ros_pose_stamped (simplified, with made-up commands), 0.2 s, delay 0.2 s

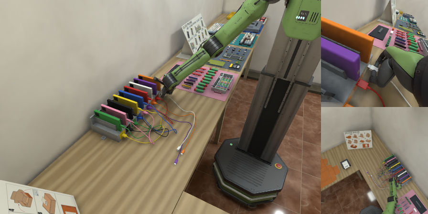R 315 -583 20, 11 -32 -94, -98 -21 -5, 4, tips 19 33 107, 18 59 108, 7 45 63, -10 43 56. Base. Camera 1173 47 789, -62 -48 -63, -59 80 -2
pose: {position: {x: 0.3153, y: -0.5832, z: 0.0199}, orientation: {x: 0.763, y: -0.622, z: 0.148, w: 0.090}}
gripper: {position: 0.0035}
thumb: {thumb_x: 0.0194, thumb_y: 0.0331, thumb_z: 0.1067}
index: {index_x: 0.0183, index_y: 0.0586, index_z: 0.1076}
middle: {middle_x: 0.0067, middle_y: 0.0448, middle_z: 0.0628}
ring: {ring_x: -0.0100, ring_y: 0.0433, ring_z: 0.0559}
base: {forward: 0.0000, left: 0.0000, turn_left: 0.000}

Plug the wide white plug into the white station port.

pose: {position: {x: 0.3154, y: -0.5850, z: 0.0187}, orientation: {x: 0.763, y: -0.623, z: 0.148, w: 0.089}}
gripper: {position: 0.0000}
thumb: {thumb_x: 0.0194, thumb_y: 0.0442, thumb_z: 0.1007}
index: {index_x: 0.0202, index_y: 0.0476, index_z: 0.1016}
middle: {middle_x: 0.0066, middle_y: 0.0458, middle_z: 0.0614}
ring: {ring_x: -0.0100, ring_y: 0.0438, ring_z: 0.0544}
base: {forward: 0.0000, left: 0.0000, turn_left: 0.001}
